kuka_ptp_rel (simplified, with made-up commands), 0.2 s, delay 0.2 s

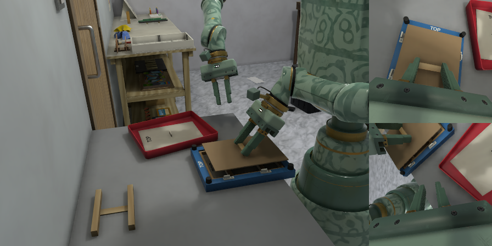R joints 87 45 -112 114 -109 44 -5, 395 -93 112, 2 50 -86, 88 -42 -23, 23. L joints 52 36 -92 120 37 -99 -61, 415 113 60, 62 -3 -79, -5 -100 0, 48. Torso joints 360. Base. Camera 716 830 506, -18 -88 -43, -97 23 -6

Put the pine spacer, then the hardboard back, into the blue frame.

R: PTP_REL {A1 0.00, A2 0.02, A3 -0.01, A4 -0.01, A5 0.04, A6 -0.02, A7 -0.05}
L: PTP_REL {A1 0.25, A2 -0.16, A3 -0.07, A4 -1.04, A5 -0.28, A6 1.18, A7 -0.59}
L: GRIP(37.7)
